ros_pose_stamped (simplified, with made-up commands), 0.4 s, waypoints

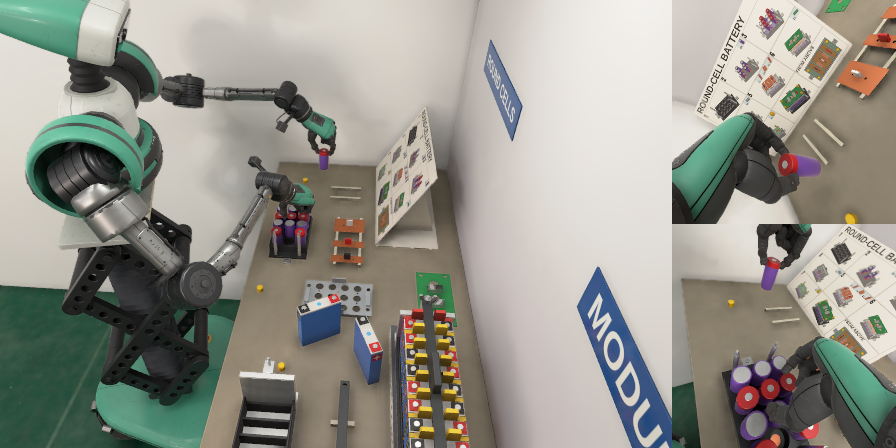R 428 52 896, -13 22 -97, 87 49 0, 27, tips 15 18 124, 15 77 125, 6 44 69, -10 41 62, -22 40 55. L 555 252 958, 12 23 -96, -89 46 0, 14, tips 15 -25 124, 15 -64 126, 7 -44 63, -10 -42 57, -22 -41 51. Base. Camera 322 -1040 1785, 16 74 -65, 98 -20 1
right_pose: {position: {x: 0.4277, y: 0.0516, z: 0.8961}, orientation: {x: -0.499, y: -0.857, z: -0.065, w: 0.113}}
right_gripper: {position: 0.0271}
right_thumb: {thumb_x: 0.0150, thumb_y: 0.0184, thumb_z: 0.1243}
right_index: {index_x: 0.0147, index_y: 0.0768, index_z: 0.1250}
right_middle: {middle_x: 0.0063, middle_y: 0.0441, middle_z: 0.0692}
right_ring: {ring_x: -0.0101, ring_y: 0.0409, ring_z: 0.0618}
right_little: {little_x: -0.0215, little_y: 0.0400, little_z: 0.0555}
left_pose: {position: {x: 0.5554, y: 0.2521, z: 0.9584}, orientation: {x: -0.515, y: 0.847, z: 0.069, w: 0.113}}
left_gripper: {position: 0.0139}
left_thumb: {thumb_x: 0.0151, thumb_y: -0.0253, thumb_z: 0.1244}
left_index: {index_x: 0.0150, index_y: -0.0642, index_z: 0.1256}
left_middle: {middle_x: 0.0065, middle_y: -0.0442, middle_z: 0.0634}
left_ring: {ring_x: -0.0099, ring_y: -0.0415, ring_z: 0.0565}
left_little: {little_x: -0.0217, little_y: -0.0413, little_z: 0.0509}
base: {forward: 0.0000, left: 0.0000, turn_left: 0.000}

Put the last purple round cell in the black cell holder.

right_pose: {position: {x: 0.4675, y: -0.0310, z: 0.9248}, orientation: {x: -0.499, y: -0.857, z: -0.063, w: 0.114}}
right_gripper: {position: 0.0241}
right_thumb: {thumb_x: 0.0154, thumb_y: 0.0190, thumb_z: 0.1243}
right_index: {index_x: 0.0145, index_y: 0.0741, index_z: 0.1250}
right_middle: {middle_x: 0.0063, middle_y: 0.0435, middle_z: 0.0741}
right_ring: {ring_x: -0.0101, ring_y: 0.0408, ring_z: 0.0650}
right_little: {little_x: -0.0215, little_y: 0.0397, little_z: 0.0582}
left_pose: {position: {x: 0.5026, y: 0.1668, z: 0.9698}, orientation: {x: -0.421, y: 0.898, z: 0.055, w: 0.118}}
left_gripper: {position: 0.0000}
left_thumb: {thumb_x: 0.0162, thumb_y: -0.0430, thumb_z: 0.1196}
left_index: {index_x: 0.0180, index_y: -0.0472, index_z: 0.1201}
left_middle: {middle_x: 0.0065, middle_y: -0.0447, middle_z: 0.0631}
left_ring: {ring_x: -0.0102, ring_y: -0.0427, ring_z: 0.0557}
left_little: {little_x: -0.0214, little_y: -0.0417, little_z: 0.0505}
base: {forward: 0.0001, left: 0.0002, turn_left: 0.000}
